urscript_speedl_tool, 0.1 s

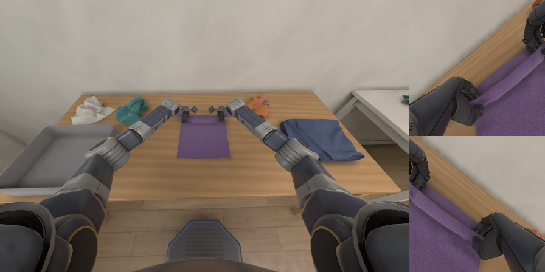R 98 601 596, -7 100 3, -10 -4 99, 4, tips 17 46 118, 21 63 123, 4 66 123, -13 69 122, -28 71 109. L -110 602 596, 7 100 3, -10 4 -99, 14, tips 16 -38 121, 20 -64 124, 4 -69 124, -12 -69 121, -28 -71 109. Base. Head 0 52. Camera 1426, 0 79 62, 100 0 0

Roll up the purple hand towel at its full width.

speedl(in_tool([-0.001, 0.005, 0.000, 0.00, 0.00, 0.00]), a=5) # right
rq_move(255) # right
set_thumb([-0.004, -0.025, 0.016]) # right
set_index([0.000, 0.000, 0.000]) # right
set_middle([0.000, 0.000, 0.000]) # right
set_ring([0.000, -0.010, 0.000]) # right
set_little([0.000, -0.010, 0.000]) # right
speedl(in_tool([0.001, -0.002, 0.003, 0.04, 0.00, 0.00]), a=5) # left
rq_move(255) # left
set_thumb([0.000, 0.000, 0.000]) # left
set_index([0.001, 0.013, -0.004]) # left
set_middle([-0.004, 0.020, -0.003]) # left
set_ring([0.000, 0.026, 0.000]) # left
set_little([0.000, 0.027, 0.000]) # left
set_base([0.000, 0.000, 0.00])
set_head([0.00, 0.00])
